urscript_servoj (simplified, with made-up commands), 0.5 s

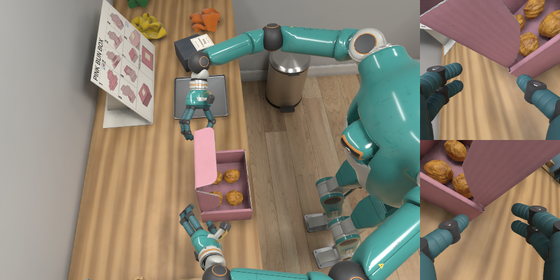R joints 72 55 -39 75 113 -67 -6, 615 -137 124, 17 78 -61, 82 23 52, 50, tips 0 -34 145, 12 33 146, -12 33 147. L joints 78 49 -39 53 122 -76 -37, 649 151 137, 10 -86 -50, -64 33 -70, 64, tips 0 41 146, 12 -40 147, -12 -40 147. Torso joints 447. Base. Camera 622 530 1115, -4 -54 -84, -99 15 -5
right: servoj([1.2595, 0.9672, -0.6770, 1.3109, 1.9656, -1.1631, -0.1047])
right: rq_move(154)
right: set_thumb([0.000, -0.034, 0.145])
right: set_index([0.012, 0.033, 0.146])
right: set_middle([-0.012, 0.033, 0.147])
left: servoj([1.3624, 0.8550, -0.6729, 0.9251, 2.1274, -1.3328, -0.6407])
left: rq_move(125)
left: set_thumb([0.000, 0.041, 0.146])
left: set_index([0.012, -0.040, 0.147])
left: set_middle([-0.012, -0.040, 0.147])
set_torso([0.447])
set_base([0.000, 0.000, 0.0000])

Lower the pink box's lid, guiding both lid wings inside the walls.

right: servoj([1.2956, 0.8857, -0.7086, 1.2863, 1.9132, -1.1303, -0.0693])
right: set_thumb([0.000, -0.035, 0.146])
right: set_index([0.012, 0.034, 0.147])
left: servoj([1.3458, 0.8286, -0.6850, 1.0288, 2.0839, -1.2467, -0.5497])
left: set_index([0.012, -0.041, 0.147])
set_base([0.000, 0.000, 0.0001])
